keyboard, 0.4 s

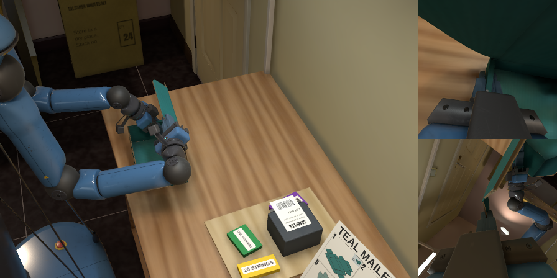R -138 1075 1217, -16 7 98, -71 68 -17, 2. L -181 1299 1419, 58 80 15, 24 1 -97, 13. Base. Camera 1331, -1 69 73, 100 2 0

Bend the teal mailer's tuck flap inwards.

R> a19 f24 s5 i8 l35 x2 L> x7
